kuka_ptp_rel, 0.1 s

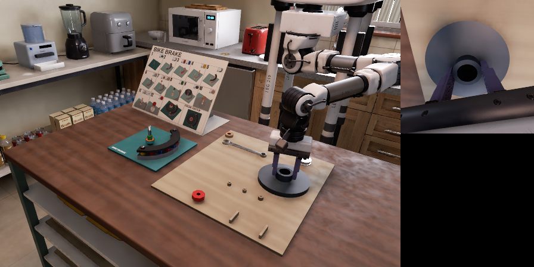R joints -70 98 96 104 84 82 132, 712 161 40, 0 0 -100, 26 -96 0, 46. Torso joints 661. Base. Camera 1441 361 536, -73 -51 -46, -58 81 2

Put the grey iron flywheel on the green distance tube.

PTP_REL {A1 0.66, A2 0.89, A3 -1.11, A4 0.12, A5 -1.11, A6 0.84, A7 -0.84}
GRIP(36.3)
